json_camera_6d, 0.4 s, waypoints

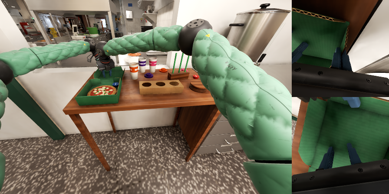R -301 -172 758, -21 58 79, 81 -34 47, 36. L -316 -248 842, 48 67 56, -10 -59 80, 2. Base. Head 2 36. Camera 334, 0 -80 -60
{"right": {"position": [-0.301, -0.172, 0.758], "rotation": [-0.542, -0.741, 0.397, 0.814, -0.345, 0.468], "gripper": 0.036}, "left": {"position": [-0.316, -0.248, 0.842], "rotation": [-0.869, 0.446, 0.215, -0.105, -0.590, 0.801], "gripper": 0.002}, "base": [0.000, 0.000, 0.000], "head": [0.042, 0.628]}

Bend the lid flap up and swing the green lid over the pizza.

{"right": {"position": [-0.288, -0.187, 0.707], "rotation": [-0.363, -0.897, 0.252, 0.908, -0.279, 0.313], "gripper": 0.071}, "left": {"position": [-0.316, -0.248, 0.842], "rotation": [-0.866, 0.450, 0.220, -0.106, -0.595, 0.797], "gripper": 0.000}, "base": [0.000, 0.000, 0.000], "head": [0.041, 0.628]}
